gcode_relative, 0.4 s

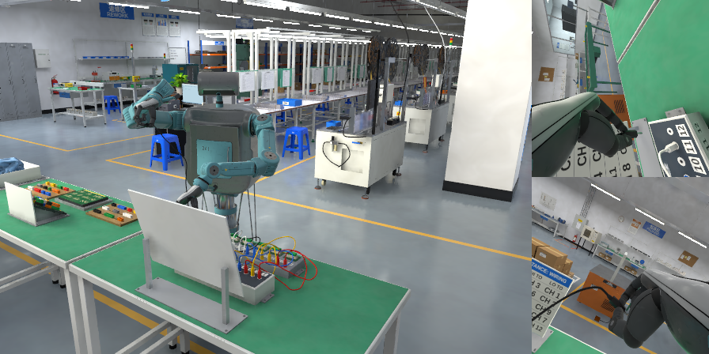R 599 -64 538, 40 16 -90, 88 -33 33, 0, tips 18 36 105, 19 56 107, 6 45 63. L 658 147 195, 50 29 -81, -38 92 10, 0, tips 15 -35 124, 16 -55 125, 6 -45 64. Base. Camera 2000 950 832, -90 -32 -28, -34 94 1

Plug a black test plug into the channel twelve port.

T1 G91 G1 X-1.0 Y1.4 Z-65.8 A10.5 B11.7 C2.8 S0.0
T2 G91 G1 X4.5 Y12.4 Z-37.8 A-6.1 B-2.9 C12.9 S0.0
